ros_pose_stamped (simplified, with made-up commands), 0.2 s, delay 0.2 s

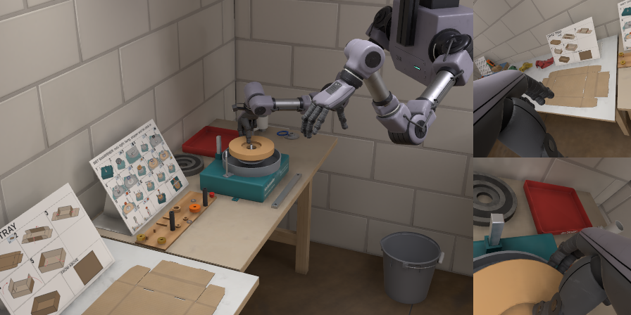R 567 -362 163, -1 21 -98, 2 -98 -21, 45, tips 16 14 125, 23 74 125, 5 73 125, -12 43 56, -28 40 51. L 592 425 527, 0 0 -100, -100 0 0, 96, tips 15 12 123, 26 -105 124, 5 -106 125, -16 -106 122, -40 -102 103. Base. Camera 1286 1890 1202, -26 -86 -43, -96 29 -1
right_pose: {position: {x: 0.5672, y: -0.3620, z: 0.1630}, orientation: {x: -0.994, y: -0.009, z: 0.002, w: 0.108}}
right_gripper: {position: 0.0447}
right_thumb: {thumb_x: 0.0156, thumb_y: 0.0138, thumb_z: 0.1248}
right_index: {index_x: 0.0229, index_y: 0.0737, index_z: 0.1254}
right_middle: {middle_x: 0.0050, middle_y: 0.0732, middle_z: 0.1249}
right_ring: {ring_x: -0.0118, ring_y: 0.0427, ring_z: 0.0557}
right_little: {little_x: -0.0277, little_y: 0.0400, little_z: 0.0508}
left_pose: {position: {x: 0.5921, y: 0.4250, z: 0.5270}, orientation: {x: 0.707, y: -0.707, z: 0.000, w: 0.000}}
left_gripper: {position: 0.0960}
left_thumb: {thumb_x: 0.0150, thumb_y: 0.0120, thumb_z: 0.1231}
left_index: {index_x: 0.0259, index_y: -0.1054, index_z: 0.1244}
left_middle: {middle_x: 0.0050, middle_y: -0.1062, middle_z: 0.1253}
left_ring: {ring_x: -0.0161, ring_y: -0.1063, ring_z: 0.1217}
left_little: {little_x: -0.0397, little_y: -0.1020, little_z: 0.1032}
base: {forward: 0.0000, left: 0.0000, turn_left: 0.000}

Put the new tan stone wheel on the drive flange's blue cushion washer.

right_pose: {position: {x: 0.5689, y: -0.3625, z: 0.1645}, orientation: {x: -0.991, y: -0.011, z: -0.010, w: 0.133}}
right_gripper: {position: 0.0297}
right_thumb: {thumb_x: 0.0188, thumb_y: 0.0536, thumb_z: 0.1125}
right_index: {index_x: 0.0209, index_y: 0.0531, index_z: 0.1203}
right_middle: {middle_x: 0.0050, middle_y: 0.0537, middle_z: 0.1181}
right_ring: {ring_x: -0.0117, ring_y: 0.0428, ring_z: 0.0556}
right_little: {little_x: -0.0273, little_y: 0.0393, little_z: 0.0512}
left_pose: {position: {x: 0.5927, y: 0.4247, z: 0.5273}, orientation: {x: 0.707, y: -0.707, z: 0.000, w: 0.000}}
base: {forward: -0.0002, left: -0.0001, turn_left: 0.000}
